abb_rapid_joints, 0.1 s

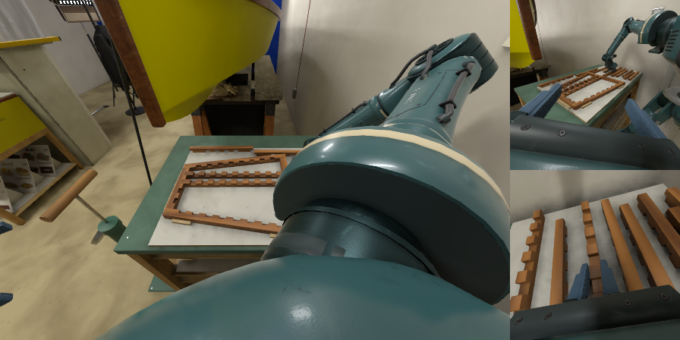R joints 28 110 -81 115 65 -84 -16, 62 -612 39, -61 -45 -65, -60 80 1, 19. L joints 35 28 -18 89 -58 89 -78, 446 97 216, -25 -97 -7, -94 26 -21, 110. Torso joints 341. Base. Head -53 43. Camera 79 -66 494, 44 -58 -69, -80 -60 0
T_ROB_R: MoveAbsJ [28.1,109.9,-81.0,115.3,65.1,-83.5,-16.5], vmax, fine, tool0;
T_ROB_R: g_MoveTo 19.3;
T_ROB_L: MoveAbsJ [35.4,27.9,-18.3,88.6,-58.1,89.2,-77.5], vmax, fine, tool0;
T_ROB_L: g_MoveTo 110.0;
Set_torso [341.2];
Set_base [0.0,0.0,0.0];
Set_head [-53.0,43.4];

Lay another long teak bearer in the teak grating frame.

T_ROB_R: MoveAbsJ [28.2,110.5,-80.7,115.7,65.3,-83.7,-16.7], vmax, fine, tool0;
T_ROB_R: g_MoveTo 0.2;
